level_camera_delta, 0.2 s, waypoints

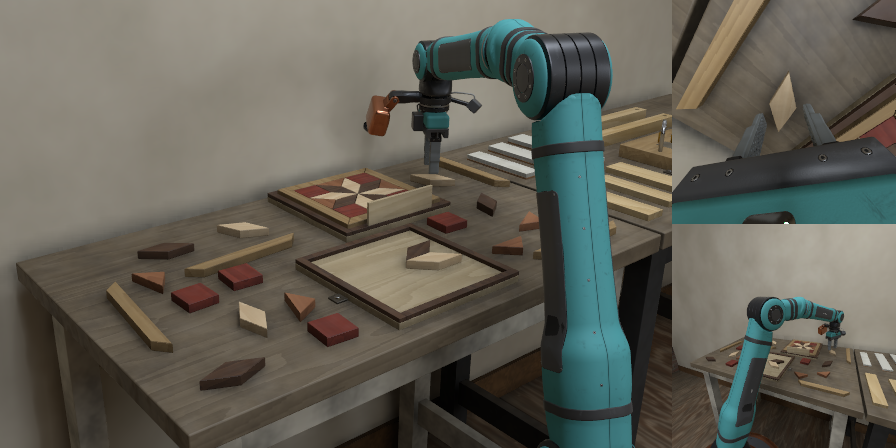R 207 568 1721, 0 100 0, 6 0 -100, 52. Base. Camera 615, 0 38 92, 100 0 0

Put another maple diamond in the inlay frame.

R499511501500500500500 B500500500
